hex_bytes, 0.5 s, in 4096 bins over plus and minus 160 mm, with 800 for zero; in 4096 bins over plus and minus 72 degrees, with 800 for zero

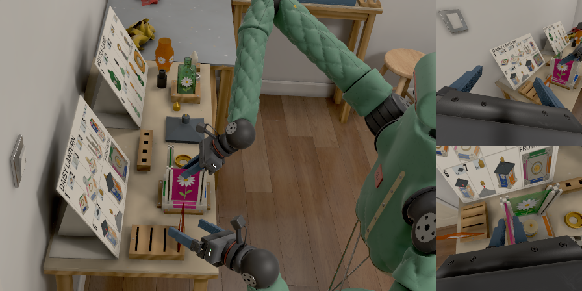R 10 1206 1360, -70 72 -2, -3 0 100, 18. L 24 1077 1010, -78 11 62, 60 43 67, 110. Camera 2115, 6 63 78, 100 -9 0

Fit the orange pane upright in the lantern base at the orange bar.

8A27F575380B7FE7F5D72800800800800800800000
